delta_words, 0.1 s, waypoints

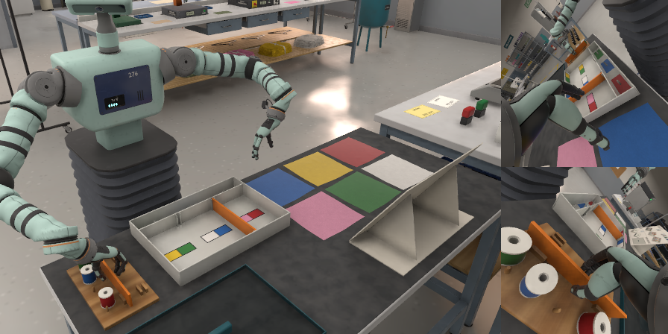R -379 812 842, -1 100 0, 76 0 65, 25, tips 12 20 104, 17 58 106, 4 58 105. L 42 681 1301, 0 100 0, 60 0 80, 81, tips 13 10 103, 18 -89 104, 3 -90 105. Base. Camera 856, 0 50 87, 100 0 0

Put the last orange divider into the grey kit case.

R right 0 cw 1 tipright 1 close 9t500504500i500495500m500495500 L up 1 tipaway 0 B500499500
